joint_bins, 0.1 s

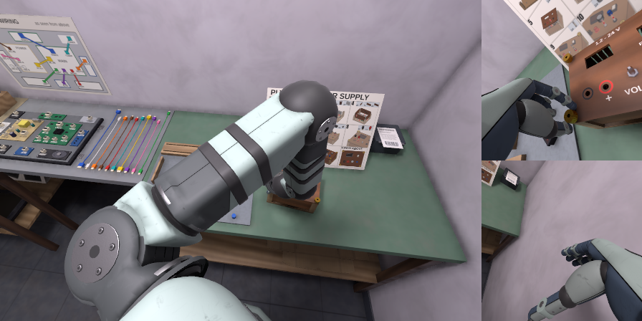R joints 166 -1 -85 100 -79 -37 -11, 332 -454 549, 0 0 -100, 100 0 0, 81, tips 13 -10 103, 18 89 104, 3 90 105, -11 90 102. L joints 111 -9 7 106 38 9 69, 472 255 94, -1 1 -100, -54 -84 -1, 2, tips 2 -28 105, 25 -48 106, 6 -37 59, -8 -35 52. Torso joints 837. Base. Head 43 52. Camera 109 50 763, 45 42 -79, 69 -73 0

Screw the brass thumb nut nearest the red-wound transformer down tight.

128 128 128 128 128 128 128 255 128 128 128 128 128 128 128 128 128 128 128 128 128 128 128 128 128 128 128 29 132 130 128 124 126 128 128 128 128 128 128 128 128 128 128 128 128 128
